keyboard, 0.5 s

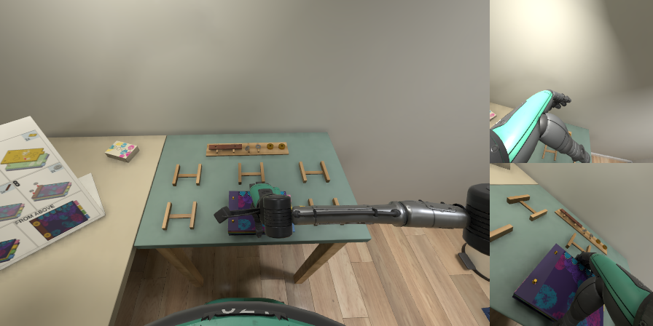R 33 542 272, -2 100 1, -6 -1 100, 96, tips 15 -20 118, 21 113 119, 4 107 125, -12 110 120, -27 105 102. L -59 35 367, 82 51 24, 36 -14 -92, 96, tips 15 12 123, 21 -106 124, 4 -106 125, -13 -107 122, -28 -104 102. Base. Head 0 48. Camera 564, 0 77 64, 100 0 0

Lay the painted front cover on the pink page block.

R> f1 w1 x1 L> index 1 0 0 ring 0 23 -2 little 1 10 4
